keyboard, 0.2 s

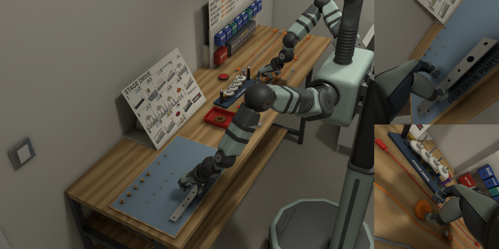R 310 1158 1784, 0 100 0, -83 0 55, 34, tips 12 16 104, 20 62 105, 5 63 105, -8 34 55. L -59 1157 1083, 0 100 0, 85 0 -52, 42, tips 13 -12 104, 20 -67 105, 5 -67 105, -9 -34 55. Base. Camera 1203, -4 62 79, 100 7 0

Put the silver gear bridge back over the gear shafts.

R> f11 x7 thumb 1 4 0 index 0 -4 0 middle 0 -5 0
